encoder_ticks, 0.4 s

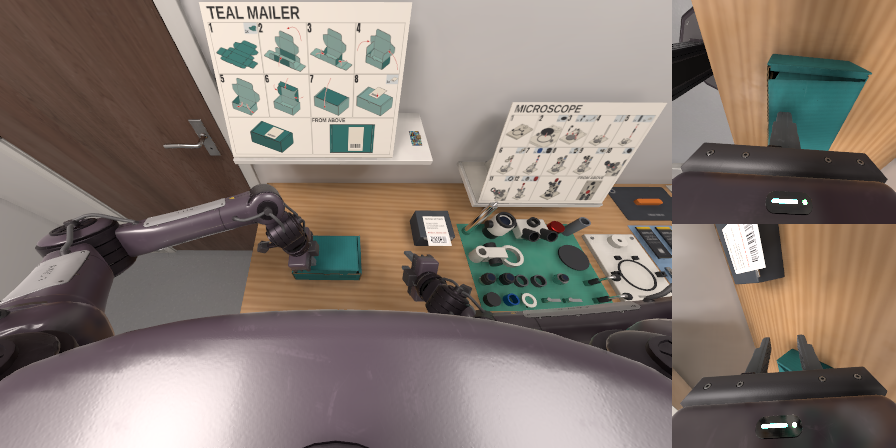R joints 49 69 -127 128 50 -45 -25, 356 -213 125, 72 9 -69, -70 6 -72, 37. L joints 52 40 -81 108 -71 -26 57, 363 72 106, 0 -21 -98, 100 -2 0, 0. Torso joints 842. Base. Head 0 60. Camera 121 -1 756, 50 0 -87, 0 -100 0
2603,2830,604,3501,2615,1537,1766,37,2640,2499,1126,3272,1243,1749,2694,0,842,0,0,2048,2047,2730

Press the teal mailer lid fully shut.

2298,2812,767,3271,2932,1830,1669,24,2622,2491,1113,3241,1279,1739,2658,0,841,0,0,2048,2046,2730
